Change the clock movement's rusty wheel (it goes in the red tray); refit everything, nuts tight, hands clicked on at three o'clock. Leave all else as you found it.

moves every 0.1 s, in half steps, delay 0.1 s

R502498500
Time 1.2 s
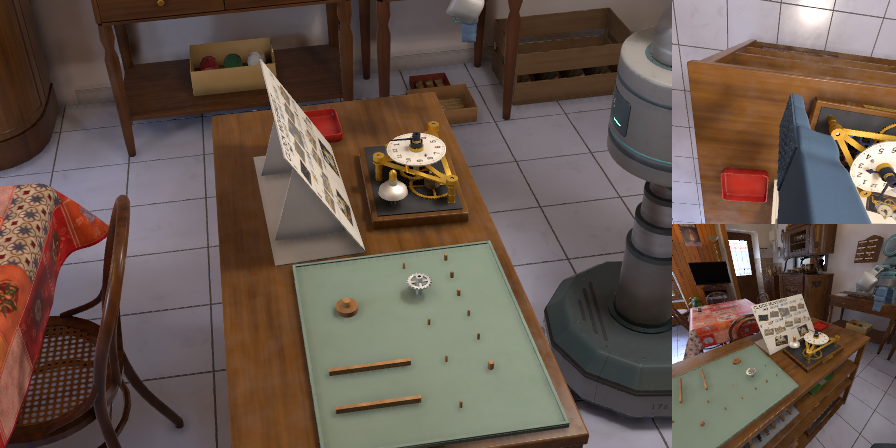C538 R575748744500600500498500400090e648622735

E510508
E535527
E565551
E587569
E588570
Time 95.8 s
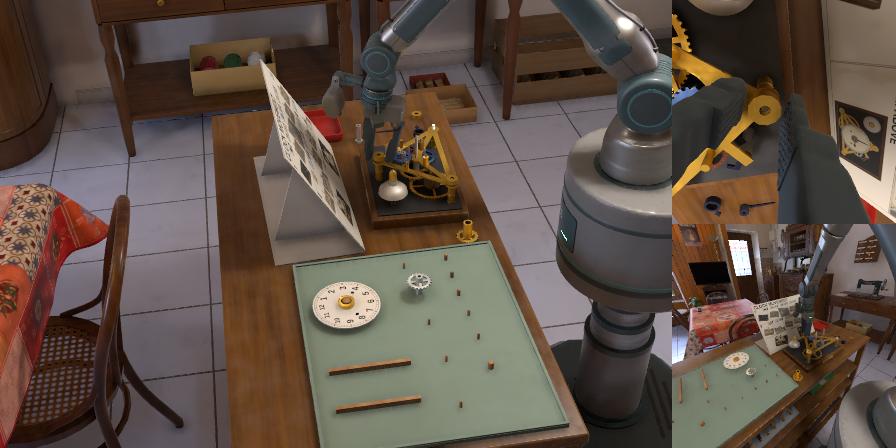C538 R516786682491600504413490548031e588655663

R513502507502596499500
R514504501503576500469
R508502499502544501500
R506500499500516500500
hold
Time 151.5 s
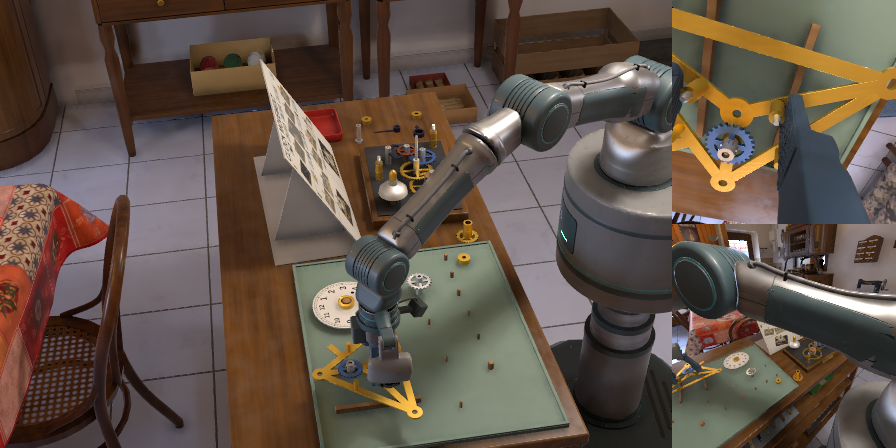C538 R515793520500600500514500401073e582699582

hold
R503492505
R503492506
hold
hold
hold
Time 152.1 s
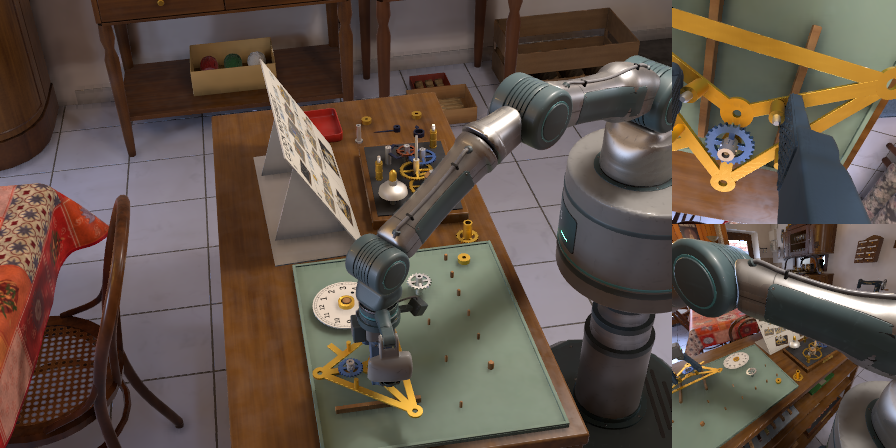C538 R515793520500600500514500401073e582698582

R514510502502500500500
R524526503
R524530503502500500500
R516522502
R510518501
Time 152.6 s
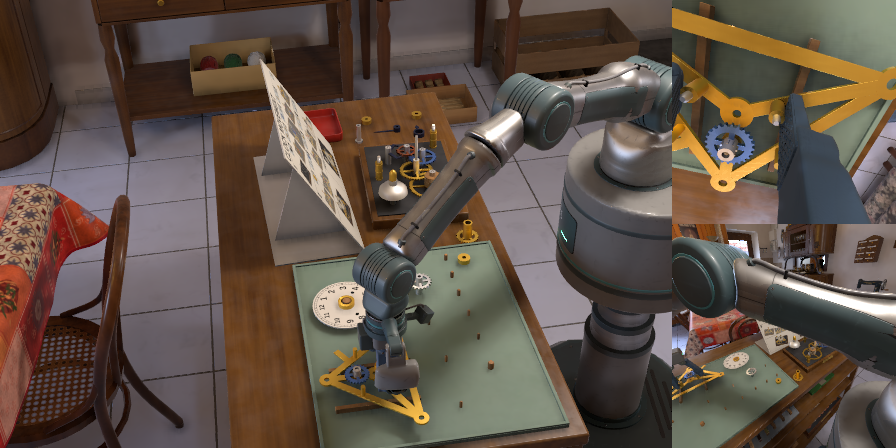C538 R518798520500600500514500401073e583698581

R506514503
R504506503
hold
hold
R504494503
R504496503500500500512
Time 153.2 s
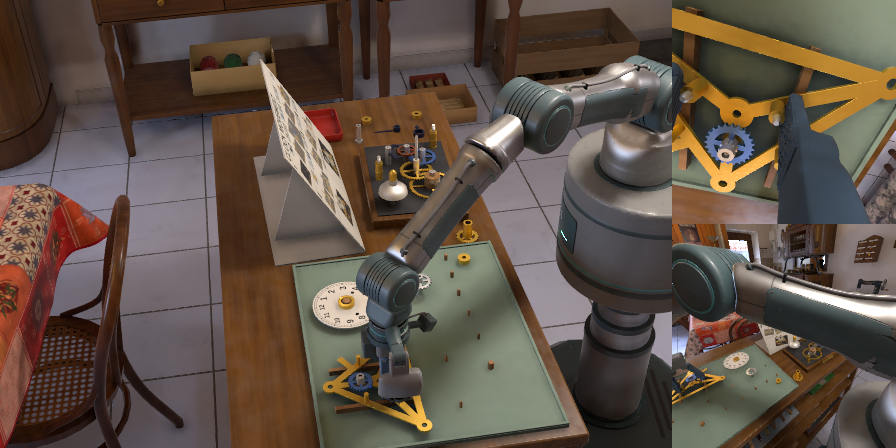C538 R519802520501600500514500401073e583699581

hold
hold
R502496502502500500500
R502494502
R502480500
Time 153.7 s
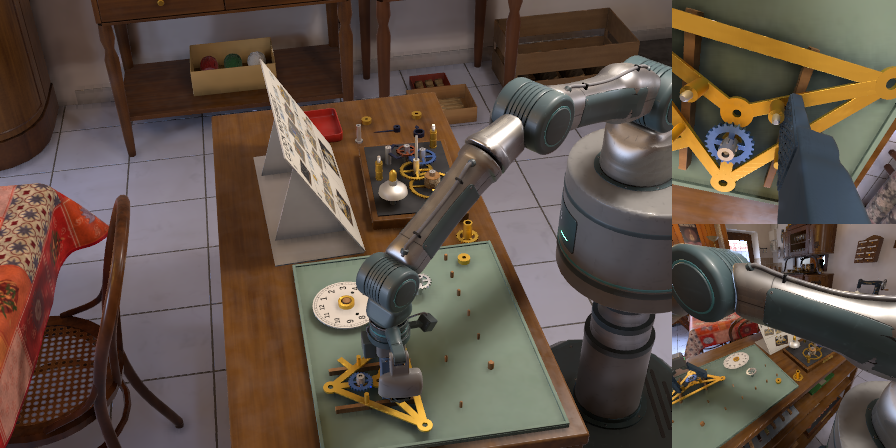C538 R519802520501600501514501401085e583700580

R503458496
R504436499
R505426511500504500500
R506438547500522500500
R510458584500542500470
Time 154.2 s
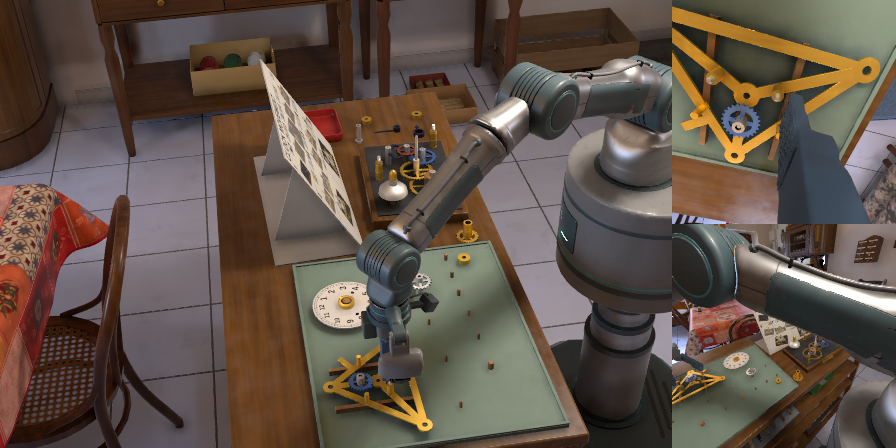C538 R520789521500600501511501401085e584693582

R513472605500554500500
R515478610500556500500
R516482609500556500500
R516480609502558500500
R513480610502558499500
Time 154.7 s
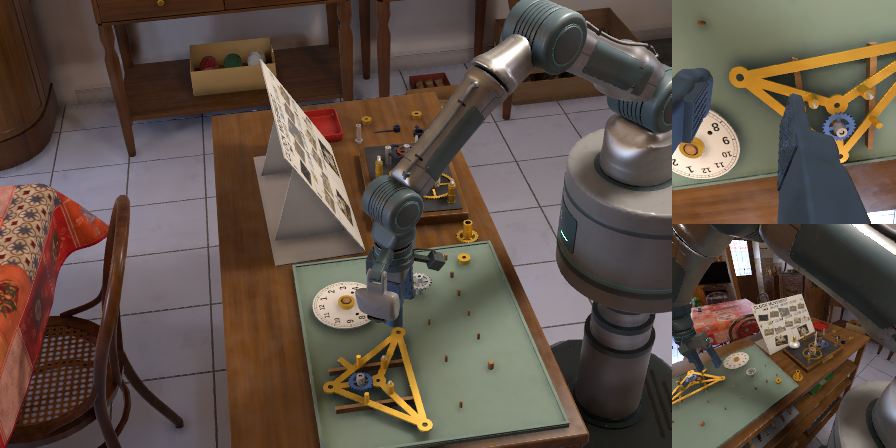C538 R523783551501600500457500410055e588668600

R513482609502556499500
R514482609502556499500
R515482610500556500500
R512482611501556501500
R514482611503556500500
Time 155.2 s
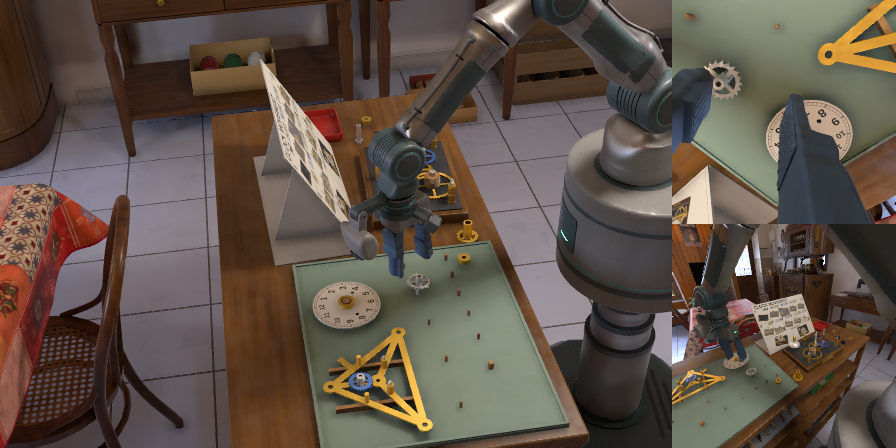C538 R526779577500600499420500440055e592657613

R513482610503556499500
R513482609501556498500
R514482609500556500500
R513482610502556501500
R513480610502556500500
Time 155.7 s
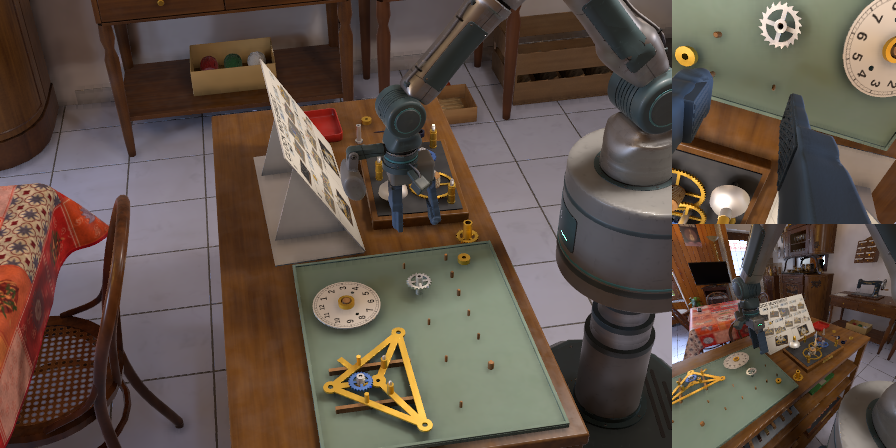C538 R529775609500600499400500493055e598647631

R513482609502556500500
R512482610502556500500
R512482609502556500500
R514482610502556500500
R513482608502556499500
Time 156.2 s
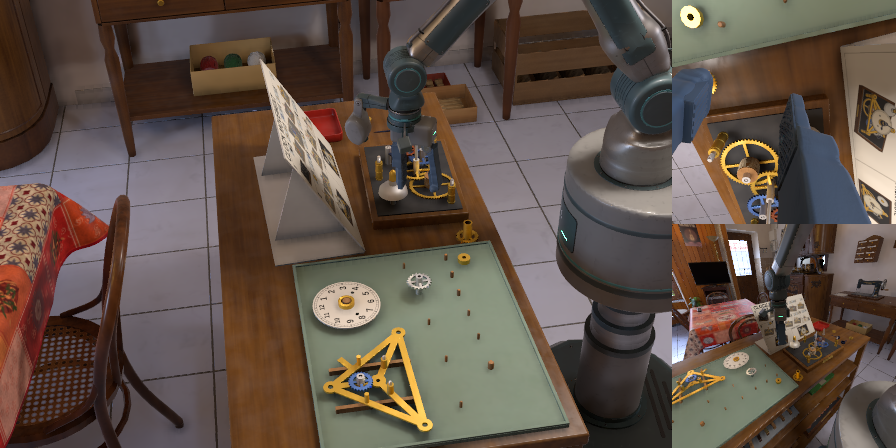C538 R532770638500600499410500544055e603642644

R514484609502556499500
R512482608502556499500
R512482608502556499500
R512482609503556500500
R511482610503556500500
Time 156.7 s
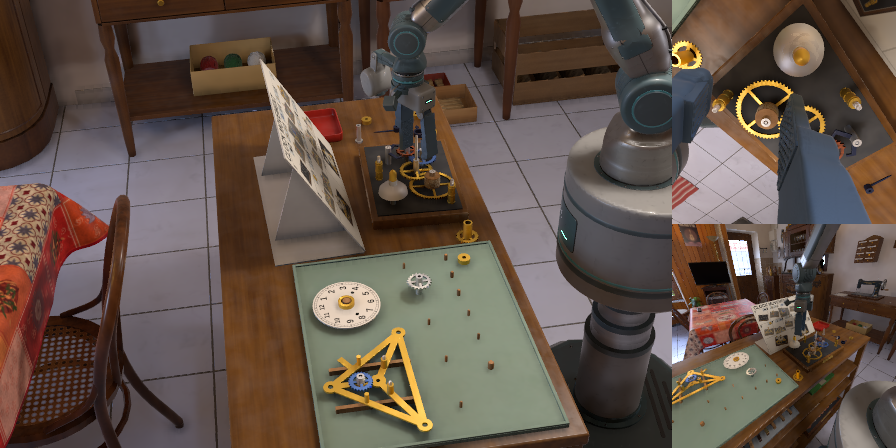C538 R535767664500600498441501580055e606641653

R511482610503556499500
R511484609503556499500
R512486608503556499500
R511496605502554499500
R511512595502548498500
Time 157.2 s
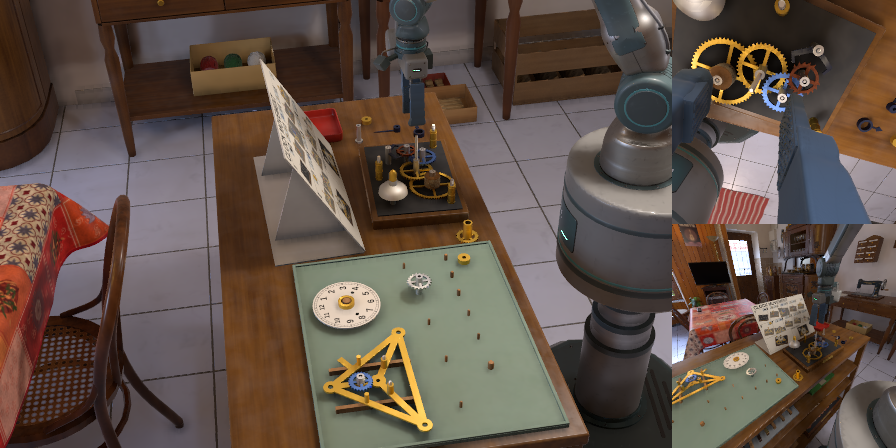C538 R538763696500600499494501600055e608642667

R506544560502532500500
R503568524
R502566502502502500500
R502546498
R502522498
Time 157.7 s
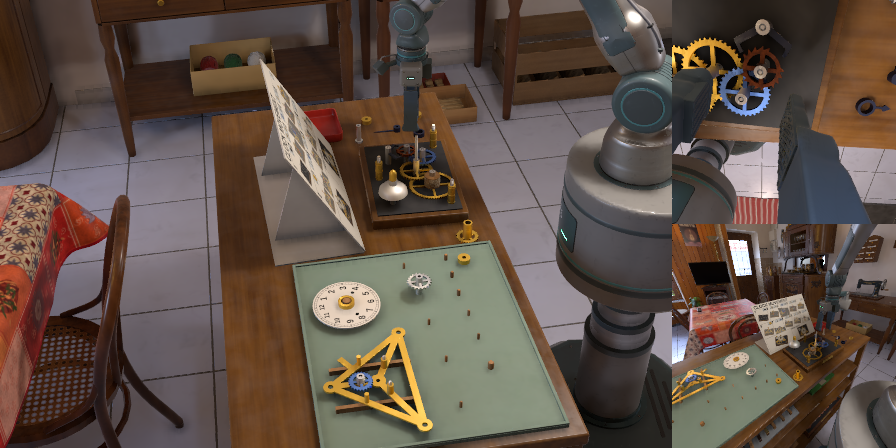C538 R539778704500600499509501600055e601648674

hold
hold
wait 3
R499498494
R499498492
hold
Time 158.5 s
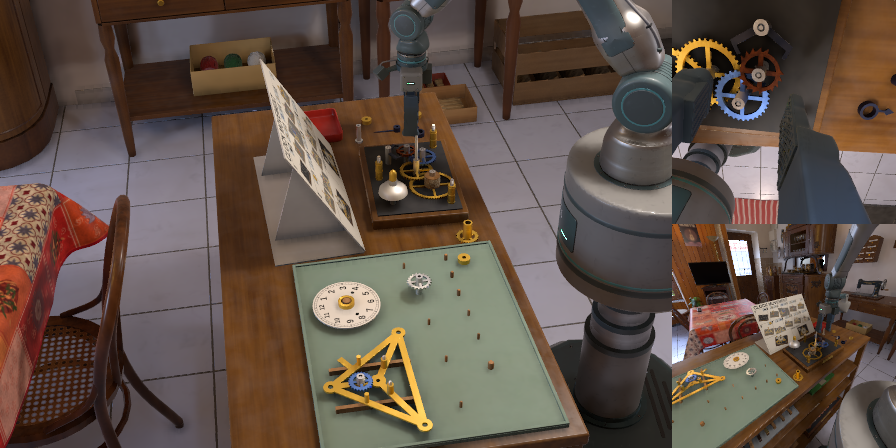C538 R539779704500600500509500600055e601648674

R502498498
hold
hold
R502518498
R502540498
R502554498
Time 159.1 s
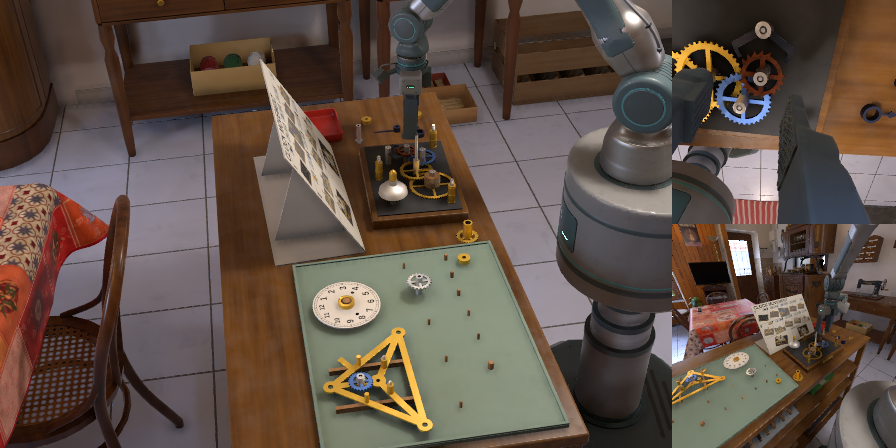C538 R539783704500600500509500600055e598650675

R502556498
R502550498
R502538498
R502520496
R501506494
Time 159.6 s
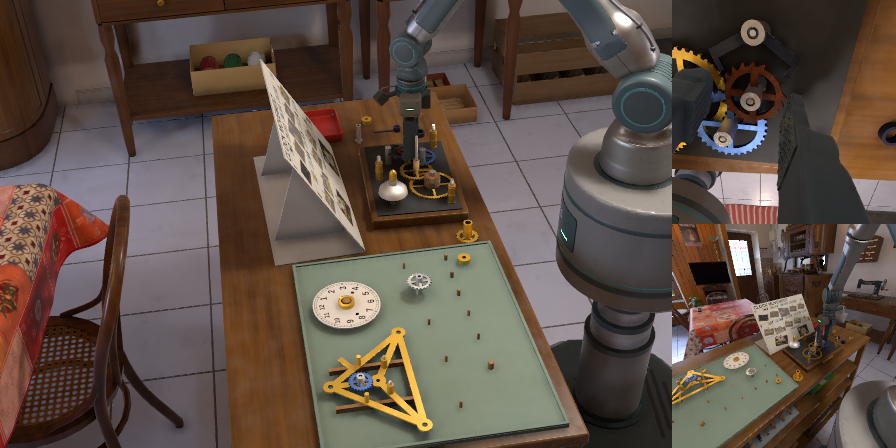C538 R539795703500600499509501600055e592656678

hold
hold
R502496498500500500460
R502496498500500500460
R502498498500500500460
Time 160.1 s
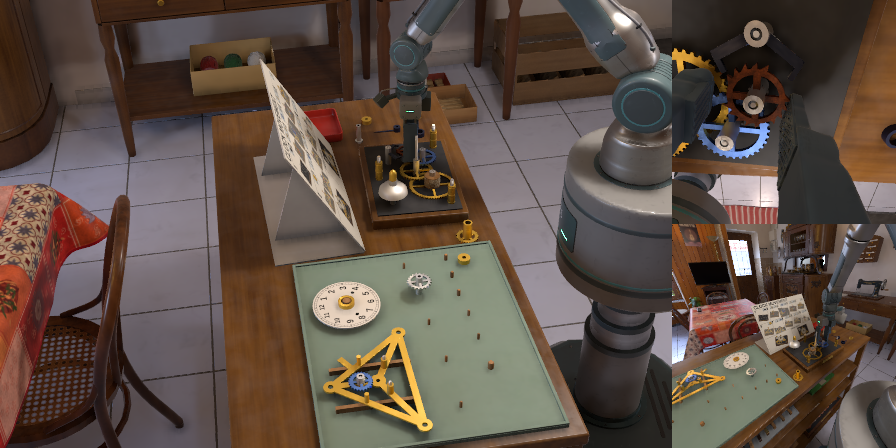C538 R539795703500600500509500600046e592656677

R502498498500500500490
R502498498500500500490
R502498500502500500490
hold
hold
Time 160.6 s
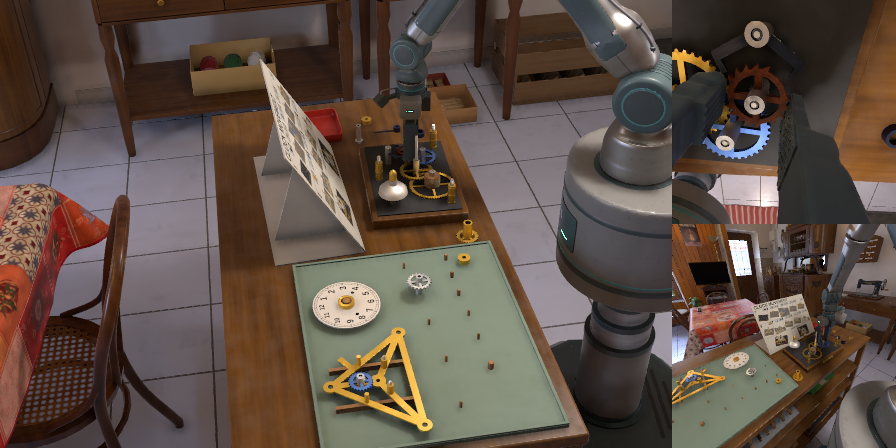C538 R539795703500600500509500600045e592656677

hold
hold
R502476498
R502452498
R502432498
R500428500500496500500
